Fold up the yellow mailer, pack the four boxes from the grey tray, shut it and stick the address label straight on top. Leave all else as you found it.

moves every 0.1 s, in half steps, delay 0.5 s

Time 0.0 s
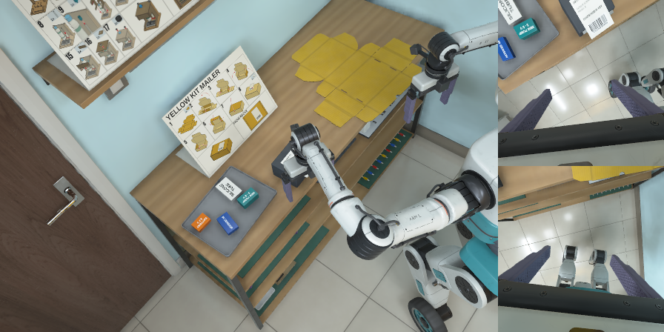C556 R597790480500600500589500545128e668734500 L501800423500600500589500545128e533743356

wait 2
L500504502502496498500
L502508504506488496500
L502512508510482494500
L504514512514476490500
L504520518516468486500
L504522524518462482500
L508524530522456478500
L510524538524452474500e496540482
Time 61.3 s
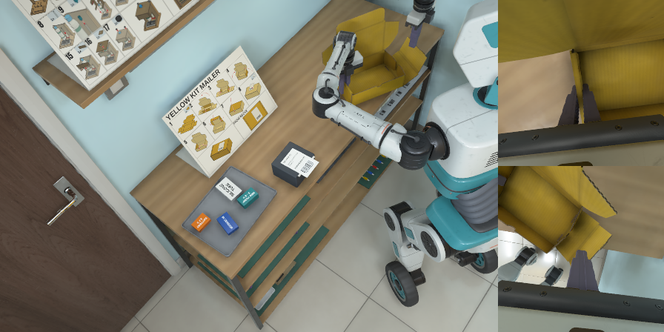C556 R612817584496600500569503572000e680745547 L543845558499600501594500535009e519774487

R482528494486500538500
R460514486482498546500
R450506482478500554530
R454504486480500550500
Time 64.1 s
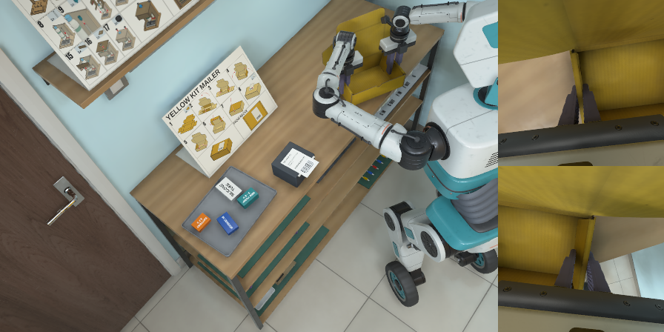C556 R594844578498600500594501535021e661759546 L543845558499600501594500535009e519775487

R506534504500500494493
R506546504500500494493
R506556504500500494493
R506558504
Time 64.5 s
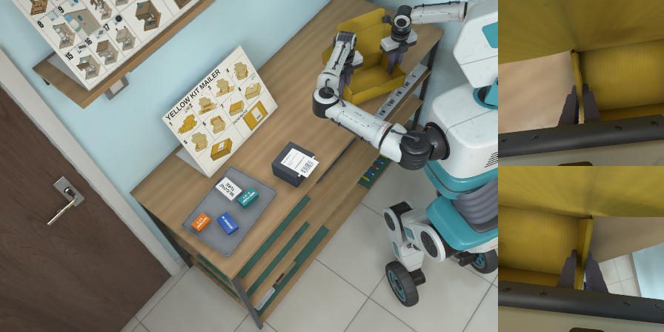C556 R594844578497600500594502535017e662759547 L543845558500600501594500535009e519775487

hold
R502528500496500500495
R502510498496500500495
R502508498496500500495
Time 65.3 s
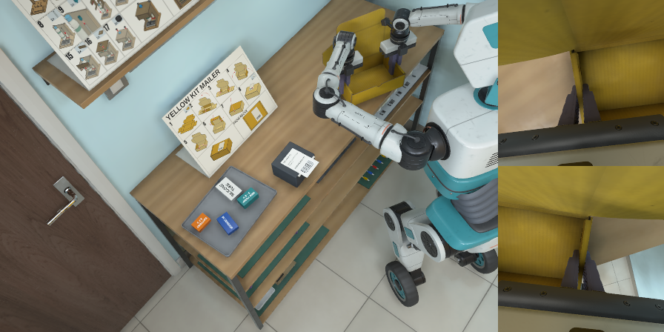C556 R595846579500600502594499535009e661761547 L543845558500600501594500535009e519775487

hold
R502502500 L500510500
R500498500 L498500502
R494498498496506498500 L490498508498506500500
R486500492498514500500 L478500516498512500500
R476500484500524500500e476494488 L462500526500522500500
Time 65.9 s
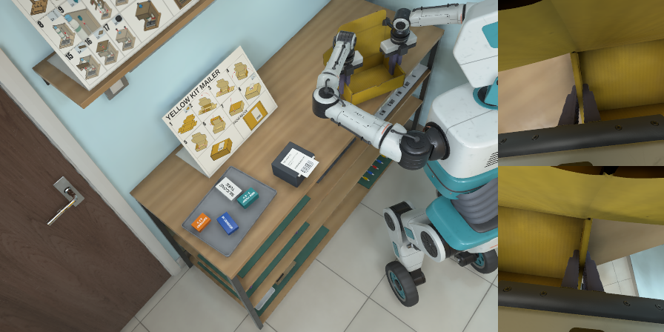C556 R595846579500600502594500535009e661761547 L543845558499600501594500535009e519774487

R464500480500530500500 L450500536500530500500
R458500480500532500500 L446500540500532502500
R460502480500532500500 L450502540500530502500
R468504484502526500500 L462504532502524502500
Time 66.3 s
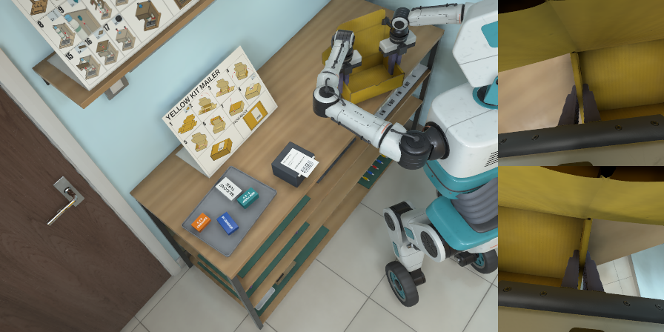C556 R594846578500600500595500532009e660761547 L541845560500600500595500532009e520774487

R476506488502516500519 L474506522502516502519
R488506494500508502500 L486506512500508502500
hold
R500504500498500500500
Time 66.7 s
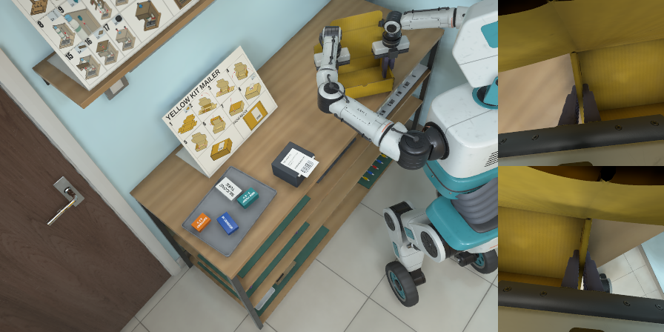C556 R587846574500600500599500511009e654762543 L531845567500600499599500511009e524775492

hold
R500500498
R500496498 L500494500500500500500
R500468500 L500472500
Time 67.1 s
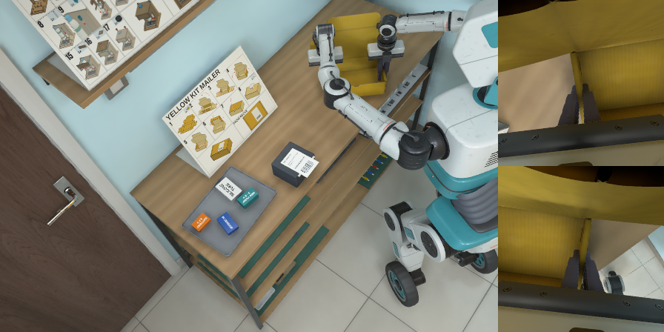C556 R582847572500600501600500500019e649763541 L526845571500600500600500500017e529776496

R500434500500500500503 L500444500500500500503
R500416500e502456490 L500424500
R498422500e494460486 L504422500
R480456500 L520456500
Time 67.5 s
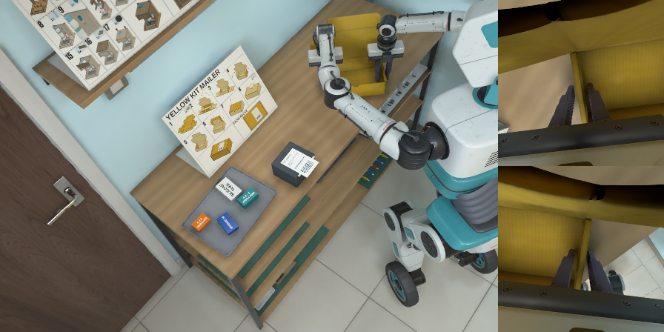C556 R582847572500600500600500500028e649763541 L526846571500600500600500500028e529776496

R466494500 L534496500
R474520500 L526520500
R490528500 L508528500e498508500
R498530500 L500530500e498508500
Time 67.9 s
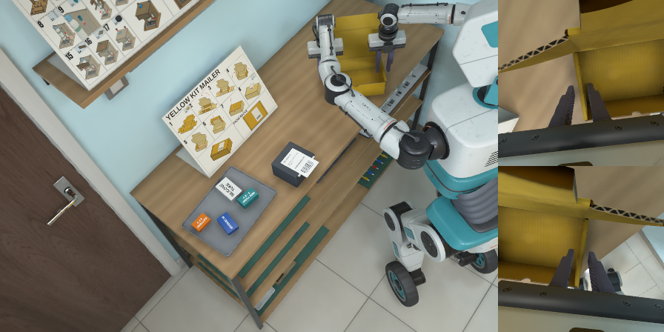C556 R582833572500600500600500500031e650757540 L526833571500600500600500500028e529771496

R500534500 L500536500
R500536500 L498538500
hold
R498536500
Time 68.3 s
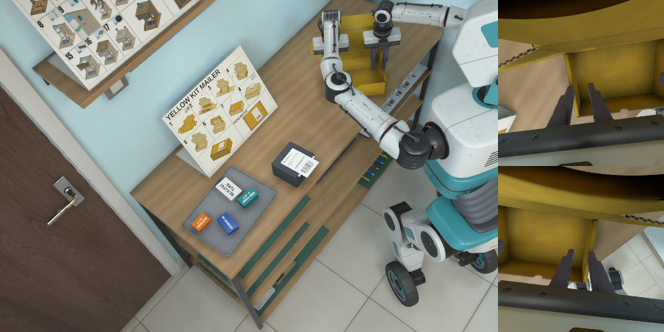C556 R578831572500600500600500500031e643759536 L531832571500600500600500500031e530769496

hold
hold
hold
R500518500 L498518500
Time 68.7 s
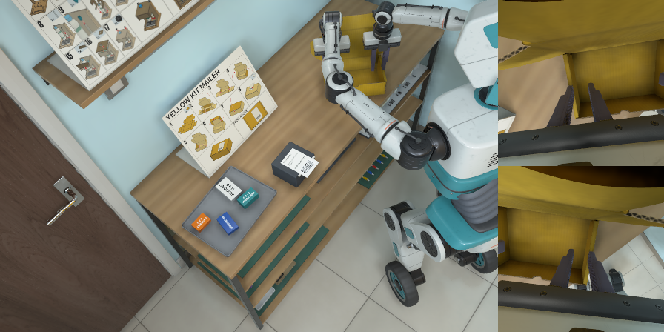C556 R578832572500600501600500500030e643760536 L532832571498600501600502500031e530769496

R502498498 L496500498
R514468492498502502500 L490478490498498496500
R532440486500504504505 L480460478500496496506
R554434476502506504500e584418521 L464468462502494498500
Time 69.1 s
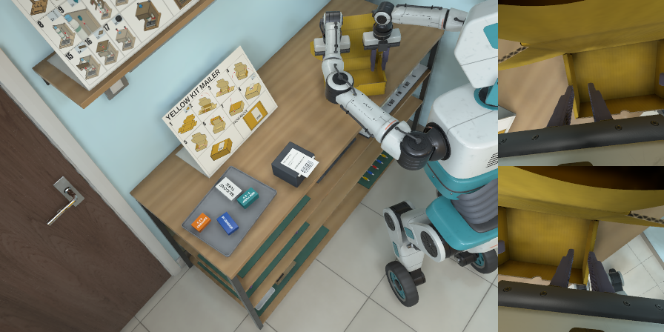C556 R578832572500600501600500500030e642760536 L532832571498600501600502500031e530769496

R570450465500508504500e600420519 L450492448500492500500
R584456459500510506509e612426515 L435508437500490500511
R596452453500512506500e622430503 L423510425500488498500
R600448451498512506504e622438491 L415512413500488498506
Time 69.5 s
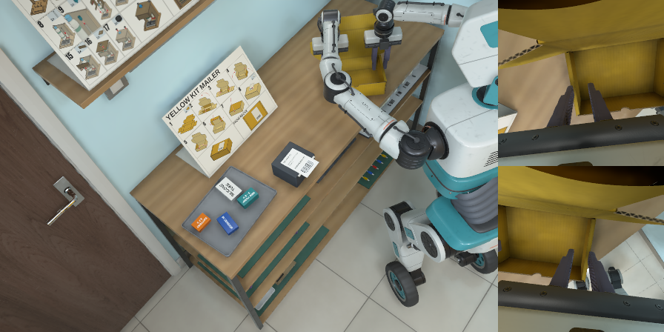C556 R580828571500600500600500499031e645757537 L530829570499600500600501501031e529769496

R598450451498512504500 L413512409498486500500
R584458459498510504500 L413514413498486500505e455506414
R560472471498506502500 L419512419500488500500e463504422
R534484484498504500500 L431510433500490500500e475500436
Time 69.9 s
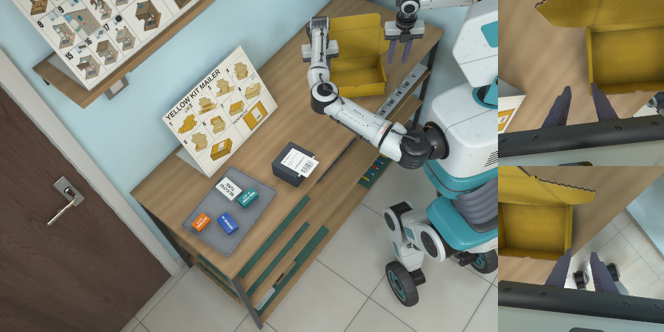C556 R596816564496600502600505493040e667740541 L518827558499600500600501507042e518767485

L452508452498492500500e488500458
L474504472e494504476
L490500490
hold
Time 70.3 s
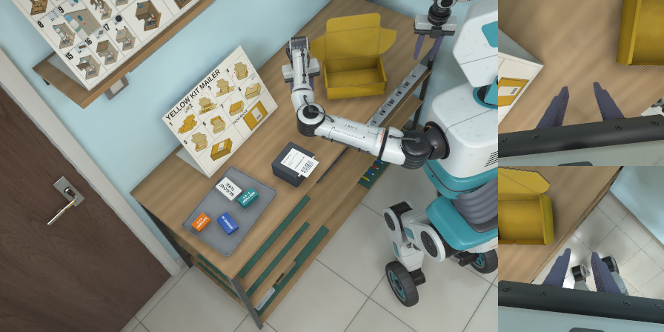C556 R615806554491600503598509485044e692729538 L499830539500600500598500518053e506769466

L500502500
hold
hold
hold
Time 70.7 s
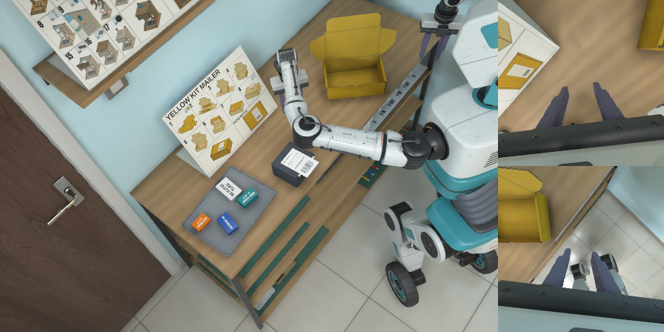C556 R617804553491600502598509483044e697728537 L491831529500600500598500522053e502770455

R502498498 L500498498
hold
R500498498
hold
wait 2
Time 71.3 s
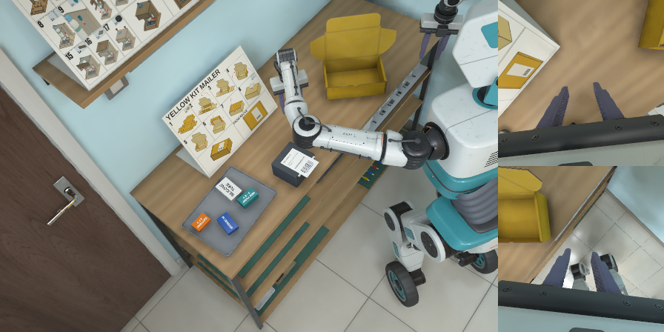C556 R617805553491600502598509483044e696728537 L490831529500600500598500522053e502770455

B505500507
B516500522
L496502500 B530501539
R496502502 B542502553
R496502502 L496504500 B549503562
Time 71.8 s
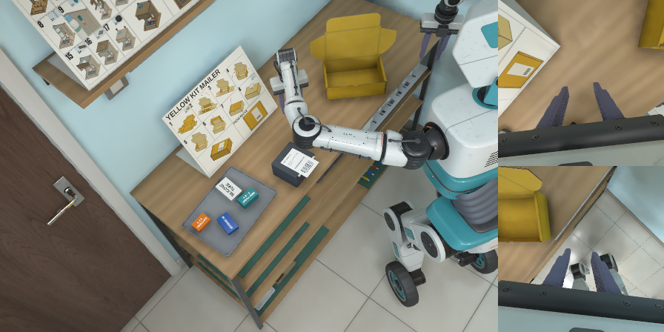C556 R618804553491600502598509484044e696728537 L490831529500600500598500522053e502770455

L498502498 B551503566
B549503563
R500500498 B542502554
B531501541
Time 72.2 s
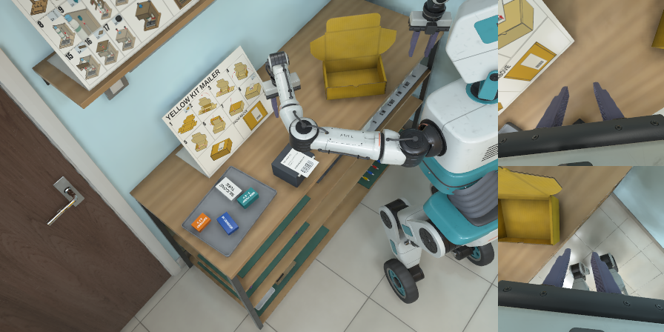C556 R606804559491600502599509492044e688728546 L481830525499600500595501530053e499770453

L502498500 B518501524
R504498498 L504498502
R504498500
L502498502
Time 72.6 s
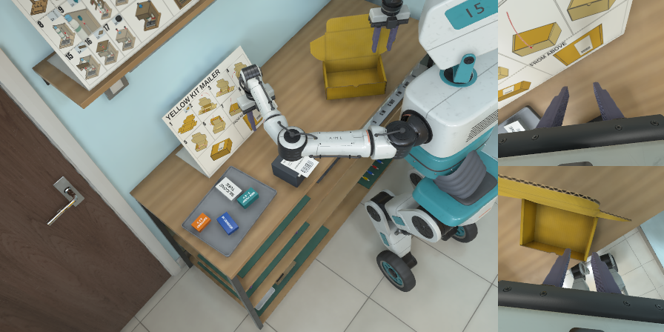C556 R574804570491600500599509511044e658728573 L458831512500600500588500548053e491770445

hold
hold
hold
hold
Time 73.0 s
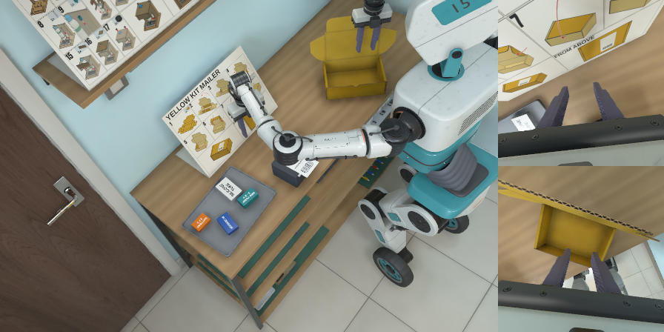C556 R564804572492600499598508517044e643728583 L452831508500600500585500553053e487770442

R516502498500502500500 L494502486500498500500
R536504496500504502507 L484504466500496500508
R566504493500508504500 L469506438500492500500
R594506489500510506511 L459508416500490500514
R610508487498512506500e622510503 L451510400500488500500
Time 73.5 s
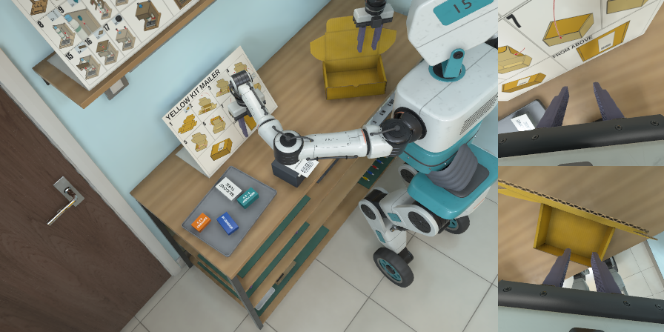C556 R565804572491600499598509517044e644728583 L452831508500600500585500553053e487770442

R618510487498512506504e628522495 L447510392500488500506
R614510487498512504500e626540495 L447512390500486500500
R604508487498512504500e612564499 L447512390500486500505
R578506491498508502500e582560499 L449512396498488502500
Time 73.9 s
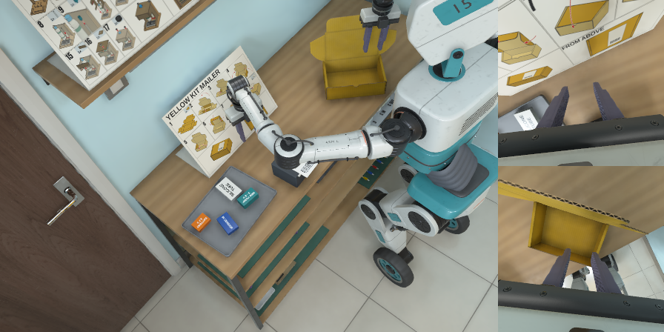C556 R572805571490599500599510513044e653728584 L449832501500600500583500555053e488771437

R550504496500506500500e548540498 L453510406498488502500
R524502500e520516498 L465508430500492500500
Re502502498 L478506456500496500500
L490502482
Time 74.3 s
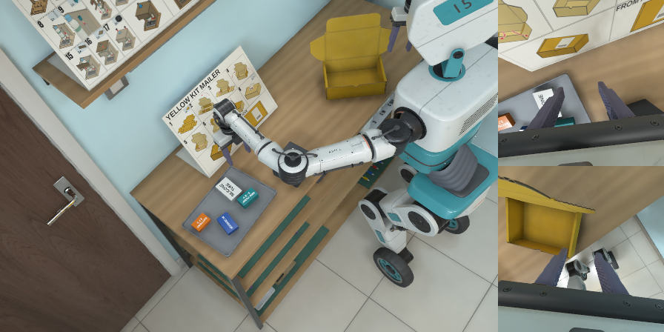C556 R597807568484599500599516505059e681733584 L438834478500600500578500563072e490772425

L496500496
hold
hold
hold
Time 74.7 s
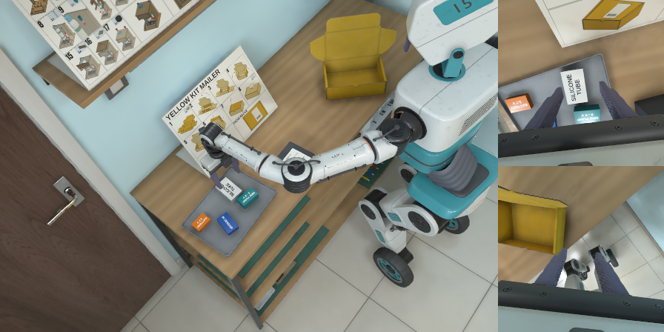C556 R608808567482598501598518500059e694743584 L428836458500600500572499569077e492773419

hold
hold
L500500502500498500500
hold
hold
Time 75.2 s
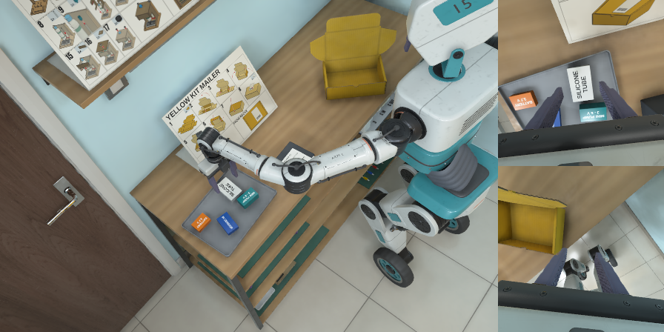C556 R609808567482598500598518500059e694743584 L427836456500600500572500570077e492774419

hold
L500512500
L500526498
L498542498
L498550498
L500544500
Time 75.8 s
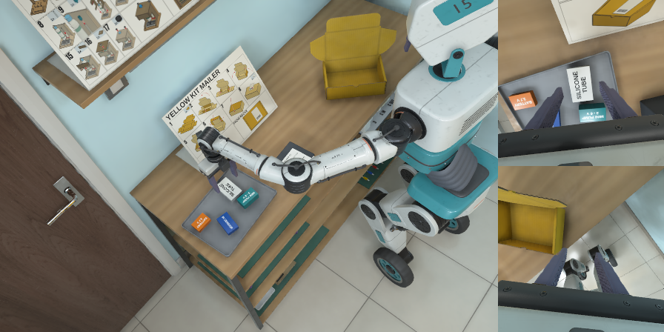C556 R609808567482598500598518500059e694743584 L427836456500600500571500570077e492774419

L500530498
L500516500
hold
hold
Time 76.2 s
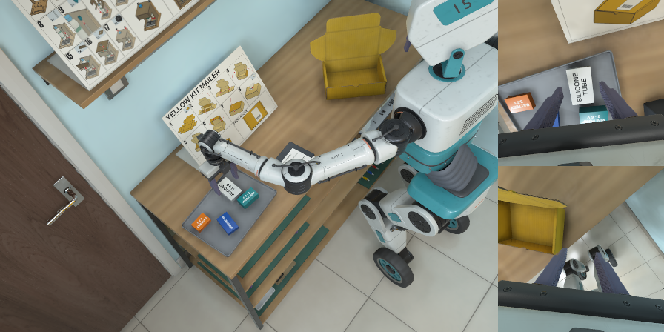C556 R609808567482598500598518500059e694743584 L427841456500600500571500570077e492775419

L500498500500500500473
hold
L500500500
hold
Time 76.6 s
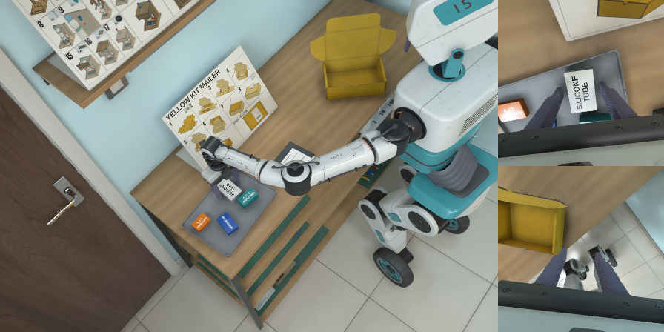C556 R609808567482598500598518500059e694743584 L427849456500600500571500570077e492777419

hold
hold
hold
hold
L500484500500500500497
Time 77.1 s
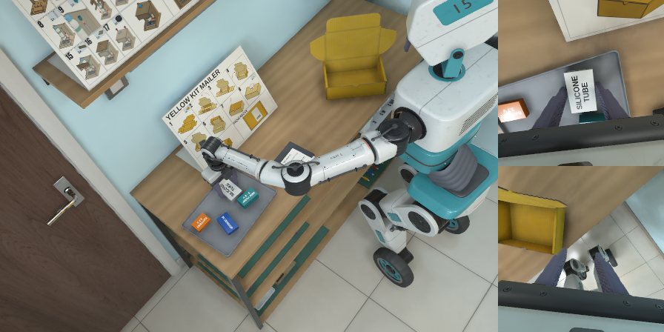C556 R609808567482598500598518500059e694743584 L427849456500600500571500570054e492777419

L502462502500500500497
L508440506500500500497
L518426514500498500497
L544426536500492500497
L568434555500488500497e508484484
L583444565500486500497e506484488
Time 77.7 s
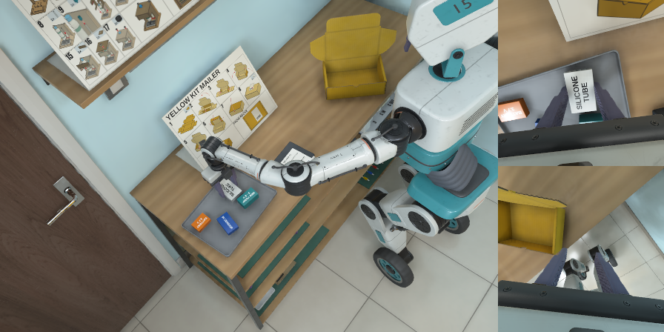C556 R609808567482598500598518500059e694743584 L427847456500600500571500570053e492776419

L589454569500486498497
L593472571500486498497
L597486577500484498497
L599496577500484498497
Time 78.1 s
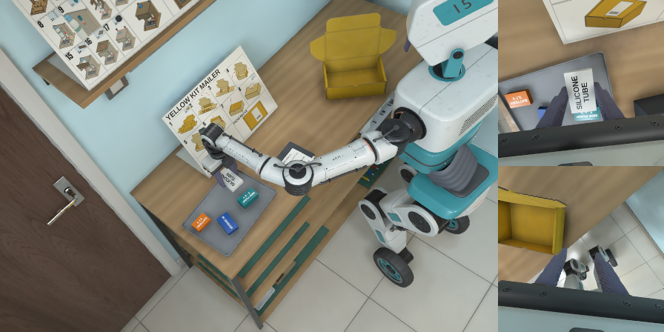C556 R609808567483598500598517500059e694743584 L432833460500600500569500572053e493774417

L599500579502484496497
L597502579502484496497
L599502579500484498497e486486542
L599504577500484498497e486480550
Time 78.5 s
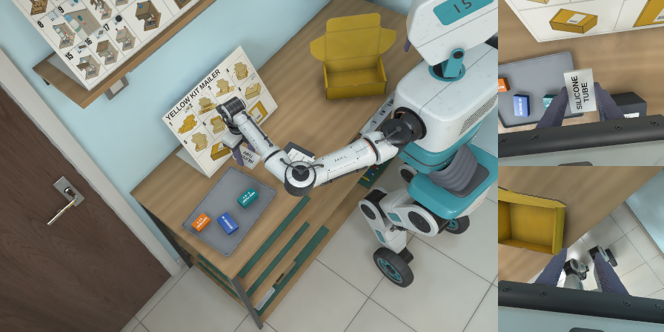C556 R609808567483598500598517500059e694743584 L450823475499600500562501579053e494771415

L599502577502484498497
L597502577502484498500
L597504577500484498500
L599506581502484498497
